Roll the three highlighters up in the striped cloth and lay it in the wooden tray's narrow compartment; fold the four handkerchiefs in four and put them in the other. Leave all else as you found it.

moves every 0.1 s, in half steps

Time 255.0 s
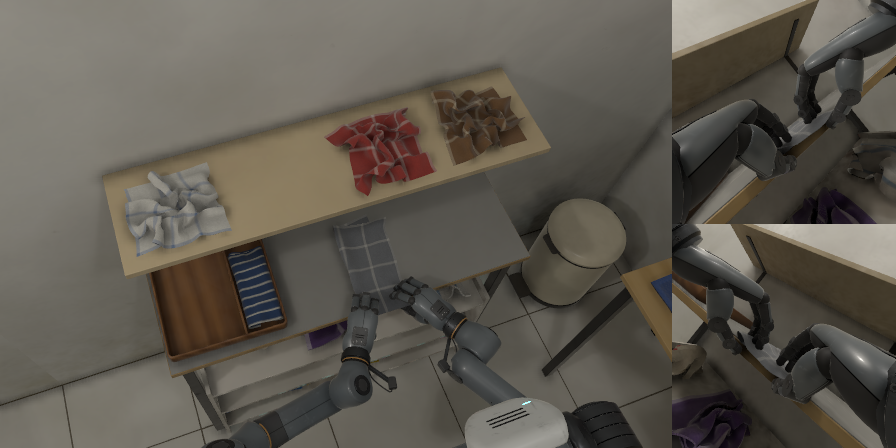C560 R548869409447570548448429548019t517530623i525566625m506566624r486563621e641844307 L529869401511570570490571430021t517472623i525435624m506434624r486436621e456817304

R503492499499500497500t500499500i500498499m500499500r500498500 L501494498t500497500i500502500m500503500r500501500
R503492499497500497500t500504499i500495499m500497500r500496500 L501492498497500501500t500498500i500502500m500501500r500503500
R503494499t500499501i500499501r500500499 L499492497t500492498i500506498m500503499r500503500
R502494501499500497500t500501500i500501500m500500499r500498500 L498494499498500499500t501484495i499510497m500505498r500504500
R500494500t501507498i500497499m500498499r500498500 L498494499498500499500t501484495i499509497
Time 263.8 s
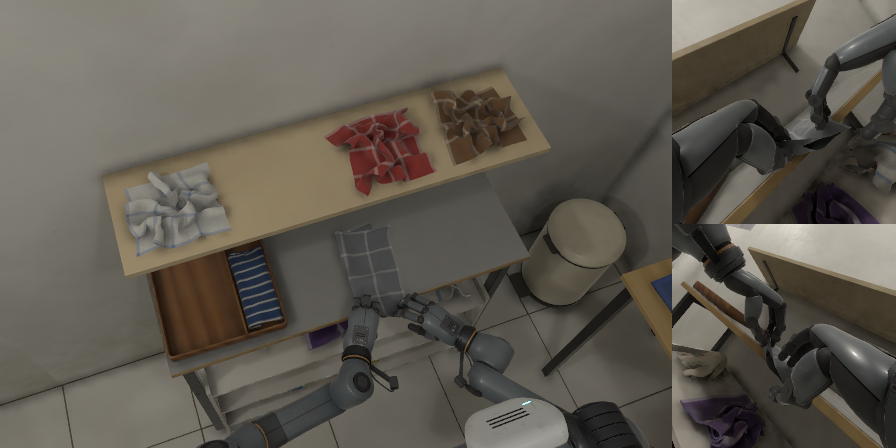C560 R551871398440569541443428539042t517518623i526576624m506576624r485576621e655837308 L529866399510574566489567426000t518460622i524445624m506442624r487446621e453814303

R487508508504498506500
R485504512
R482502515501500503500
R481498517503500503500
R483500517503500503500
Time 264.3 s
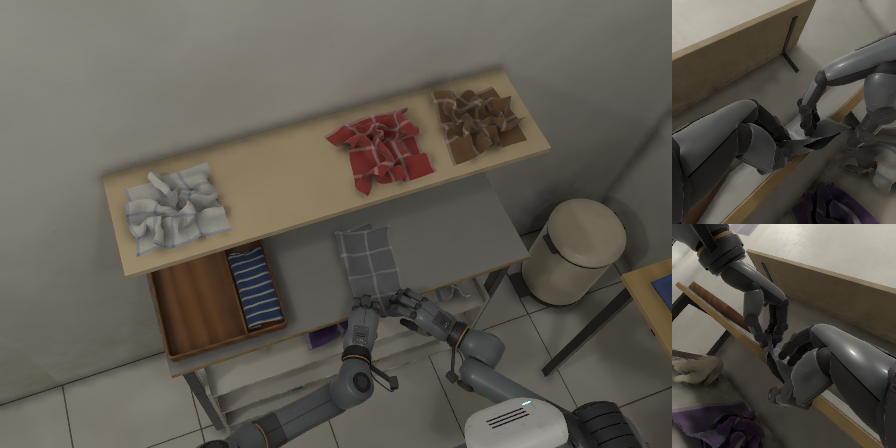C560 R547872402438565543446424537046t517516623i526578624m506578624r485578621e652840312 L529866399510574566489567426000t518460622i524445624m506442624r487446621e453814303

R483500519501500503500
R483500517501500503500t500501500i500498500m500498500r500498500
R487498512t500506500m500499500
Rt500503500m500498500r500498500
R499496502t500502500r500495500
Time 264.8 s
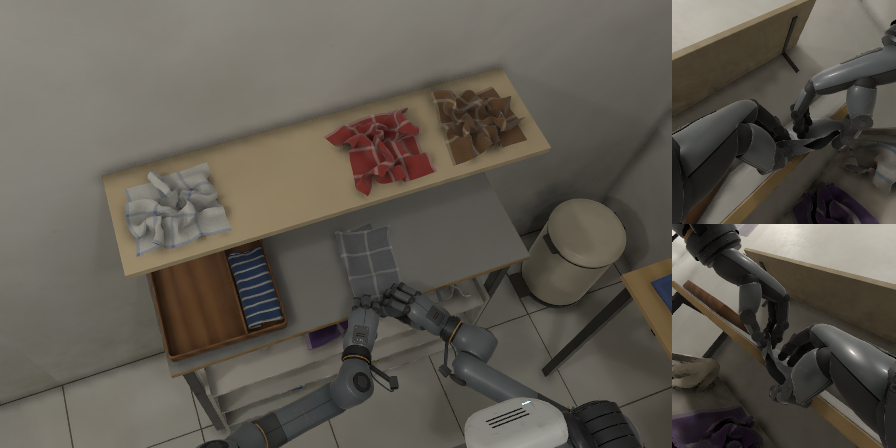C560 R544872405437564543447423536040t517520623i526576624m506577624r485576621e648841316 L529866399510574566489567426000t518460622i524445624m506442624r487446621e453814303

R502496501498502499500t501507499i500496500m500497500r501494500
R503496499t500502500m500496500r500497500
R503496497499500497500t500503500i500496500m500495500r500497500
R503496497i500496500m500495500
R503496499499500497500t500503500i500499500m500499500r500497500
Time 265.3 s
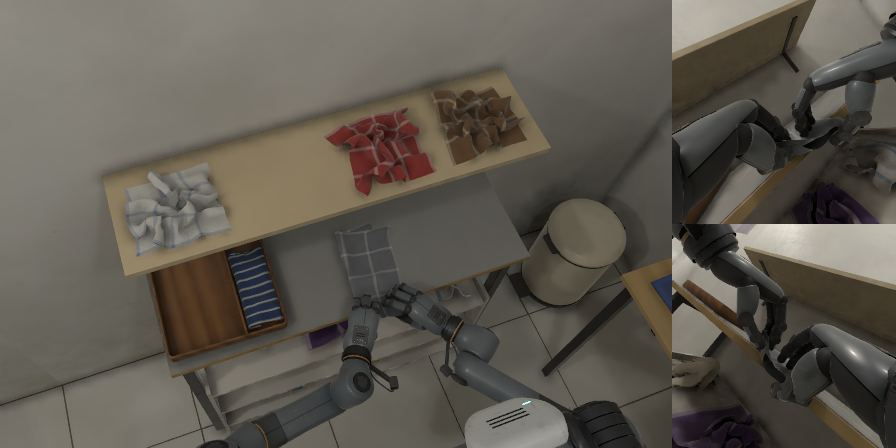C560 R544871405438566543446425537031t517523623i526571624m506570624r485570621e649841315 L529866399510574566489567426000t518460622i524445624m506442624r487446621e453814303

R503496499497500497500t500500501i500499500m500499500
R503496497497500497500t500503500i500496500m500496500r500496500
R503496497499500497500t500504500
R503496499499500497500t500505500m500495500r500495500
R503496499497500497500t500504500i500496500m500495500
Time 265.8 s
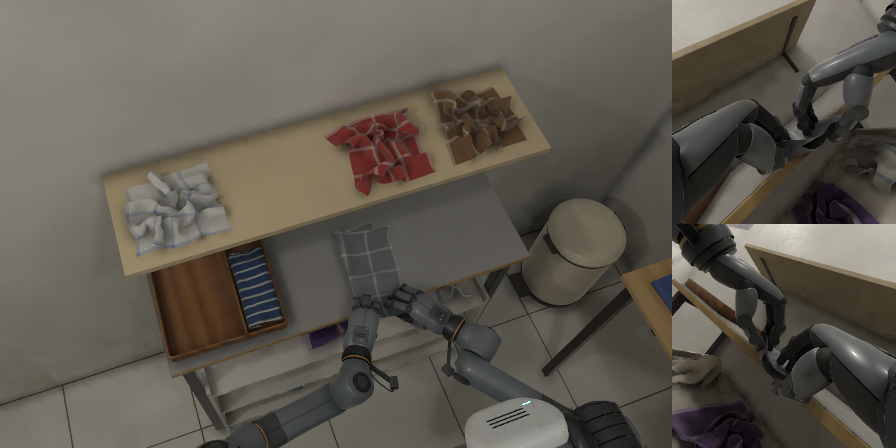C560 R545870404440568541444427539022t517528624i525567624m506566624r486565621e650841315 L530866399510574566489567426000t518460622i524445624m506442624r487446621e453814303

R503496497497500497500t500504500i500496500m500495500r500495500
R503496497497500497500t500504500i500496500m500496500
R503496497499500496500t500504500i500496500m500495500r500496500
R503496497499500496500t500504500i500496500
R503496497497500497500t500504500i500496500m500495500r500496500
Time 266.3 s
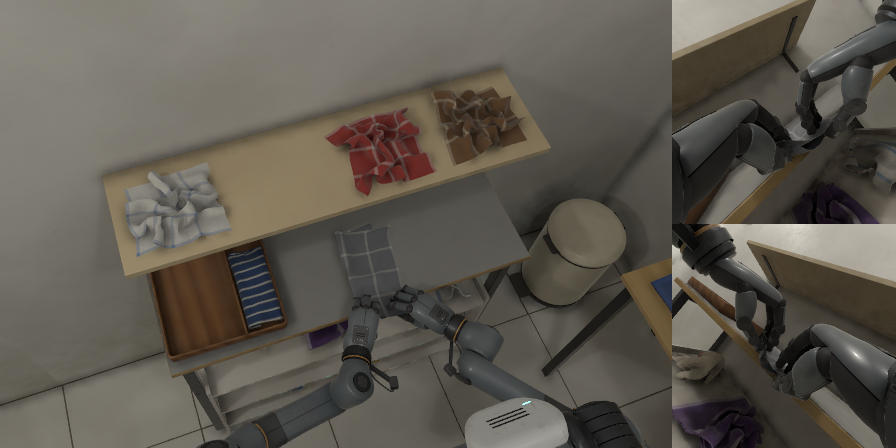C560 R546869403442571540441430540010t517533624i525561624m506559624r486559621e651840314 L529866399510574566489567426000t518460622i524445624m506442624r487446621e453814303

R503498497495500496500t500504500i500496500
R501496496497500497500t500503499i500499500m500499500r500495500
R501496496499500497500t501511497i500495499m500497499r500495500
R501498498499500497500t502517494i499491497m500495498r500495500
Rt502517493i499490496
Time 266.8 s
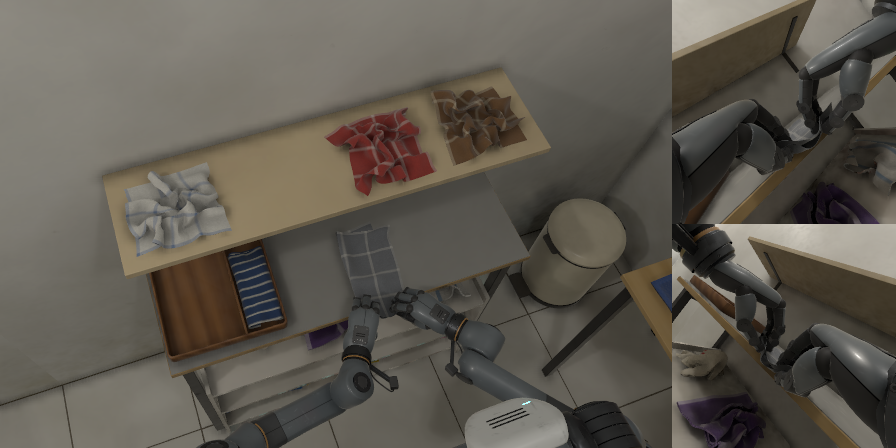C560 R547868402444574538439433542000t517540622i524556624m506556624r487553621e651840314 L529866399510574566489567426000t518460622i524445624m506442624r487446621e453814303

Rt502515494m500494498
hold
hold
Rt502515494
Rm500494497
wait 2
Ri499491497 Le501510490
Le509530469
L503500499e516544455
Le521548452
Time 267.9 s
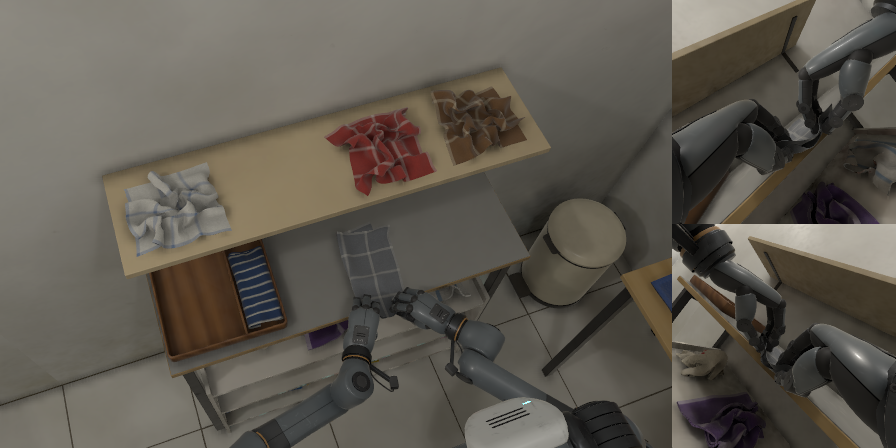C560 R547868402444574538439433542000t517540622i524556624m506556624r487552621e651839314 L529866399510575566489567426000t518460622i524445624m506442624r487446621e455820297

Le526548452
Rr500499499 L502500501501502498500e529546453
L503500499e534544453
R501492503 L501494498e527532465
R504478508500504500500r500499500 L498484499e510512484
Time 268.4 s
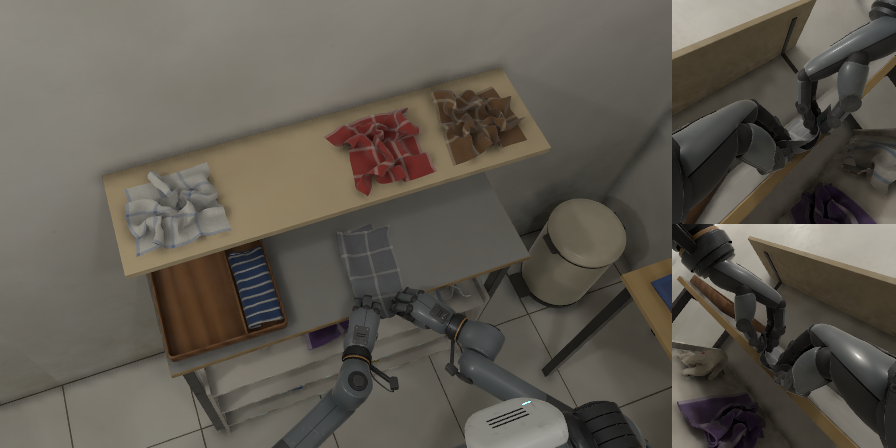C560 R547868403445574538439433542000t517540622i524556624m506556624r487552621e652839314 L529865399510575566489567426000t518460622i524445624m506442624r487446621e463831285

R506460513501508498500 L497468501e492494499
R507442517499510497500 L496454501
R503432516498508499500 L494442500502498501500
R499426515500504500500 L491436501
R496426511 L489434502
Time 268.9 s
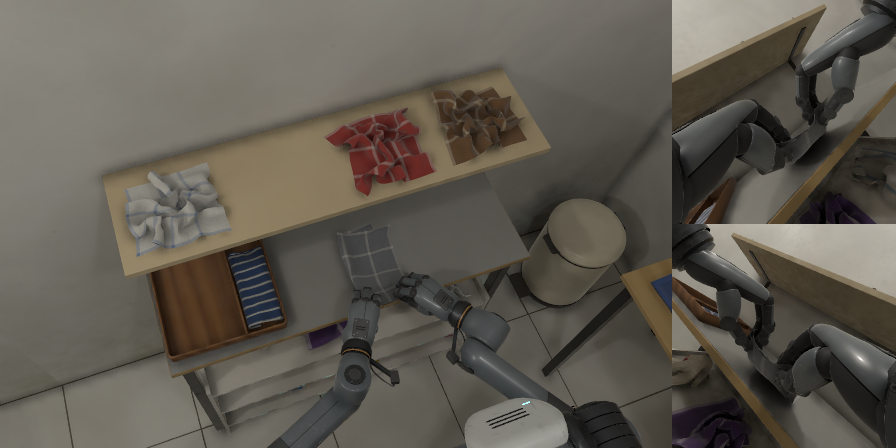C560 R547852406448575541441433546000t517541622i524556624m506556624r487551621e649841314 L528852400510574567489567427001t518460622i524444624m506442624r487446621e459828286

R493428508502500501500 L489432502r500501500e472468513
R488428504502498501500 L489430502502498501500e473466516
R484428503501498503500 L486428504502496501500e476468515
R485430501501498503500 L484428503502496501500e477468511
R481430500501498503500 L483428500503496499500e478468509
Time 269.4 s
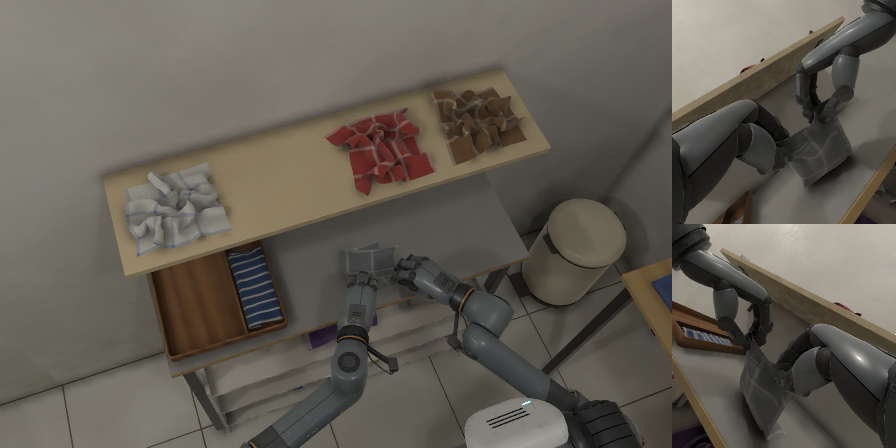C560 R544833408446574541442432545000t517541622i524556624m506556624r487551621e648841321 L524833400508573568491568427000t518460621i524444624m506442624r487447621e452819290

R477432498502496501500 L478430501504496499500e478466507
R475434498501496503500 L475430500
R470436494503498503500 L470434496502496501500
R461440490503498503500 L463440491503494499500
R452446487501496503500 L453448488503496499500
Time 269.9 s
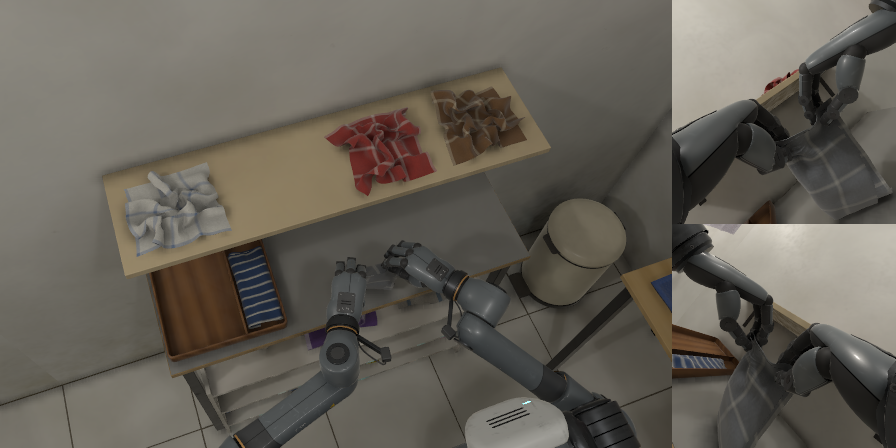C560 R536815406444572541442430542000t517541622i524556624m506556624r487551621e641841332 L517815399506571570494570429000t518460621i524444624m506442624r487447621e446809289

R447454483501496503500 L444454484504496501500
R441460481501496503500 L438460482504496499500e473448450
R439464481502496501500 L437464480503496499500
R435472479502496501500 L435472479503496499500
R433480479501496503500 L433480480503496499500
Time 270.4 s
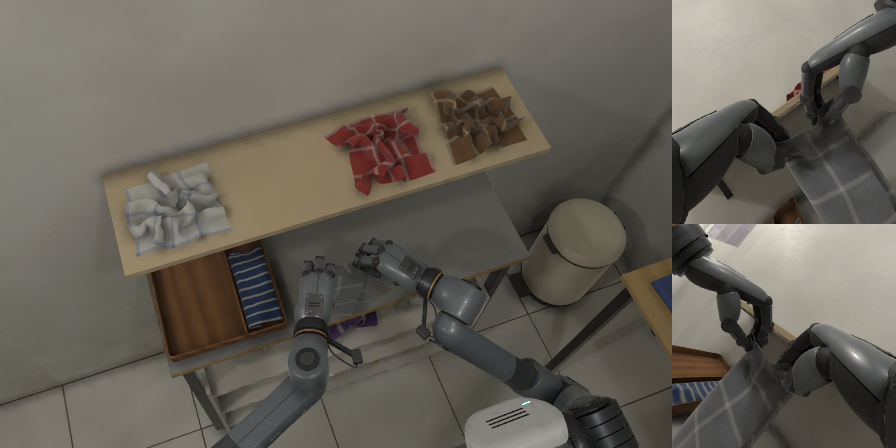C560 R520804401441570540442429539000t517541622i524556624m506556624r487551621e626842341 L500804395504570572496572430000t518460621i524444624m506442624r487447621e439795275

R431486478501496503500 L429486479502496501500
R431490478501496503500 L429490479502494501500
R431494480501496503500e447496511 L429494479
R431494480502496501500e462486529 L429494479503496499500
R429496479502496501500e472476543 L429496479
